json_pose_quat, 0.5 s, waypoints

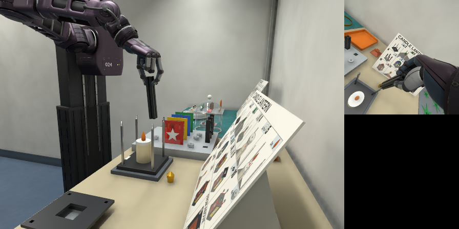R 547 -268 257, 5 7 -100, 96 26 6, 13, tips 13 25 105, 21 51 105, 5 50 106, -8 35 47, -18 35 43. Base. Camera 920 -757 287, -51 83 -20, 85 53 2
{"arm": {"position": [0.547, -0.268, 0.257], "rotation": [0.004, -0.606, -0.794, -0.043], "gripper": 0.013, "thumb": [0.013, 0.025, 0.105], "index": [0.021, 0.051, 0.105], "middle": [0.005, 0.050, 0.106], "ring": [-0.008, 0.035, 0.047], "little": [-0.018, 0.035, 0.043]}, "base": [0.000, 0.000, 0.000]}

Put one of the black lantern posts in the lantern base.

{"arm": {"position": [0.547, -0.273, 0.249], "rotation": [0.004, -0.607, -0.794, -0.043], "gripper": 0.000, "thumb": [0.015, 0.042, 0.099], "index": [0.018, 0.044, 0.103], "middle": [0.004, 0.041, 0.102], "ring": [-0.008, 0.035, 0.048], "little": [-0.018, 0.034, 0.044]}}
